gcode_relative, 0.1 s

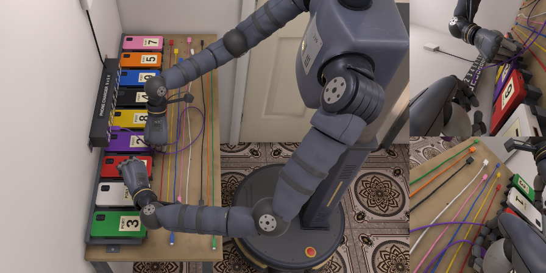R 531 49 19, 4 -17 -98, -3 98 -17, 0, tips 20 38 106, 20 50 108, 6 44 70, -10 41 63, -22 39 57. L 627 196 83, 65 -42 -64, 2 85 -53, 1, tips 17 -35 106, 18 -58 108, 6 -43 74, -10 -40 66, -21 -39 59. Base. Camera 368 804 1144, 2 -58 -82, -100 -3 0

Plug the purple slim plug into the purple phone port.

T1 G91 G1 X1.5 Y-0.6 Z0.4 A0.0 B0.0 C0.0 S0.3
T2 G91 G1 X-0.4 Y0.0 Z0.3 A0.0 B0.0 C0.0 S0.4
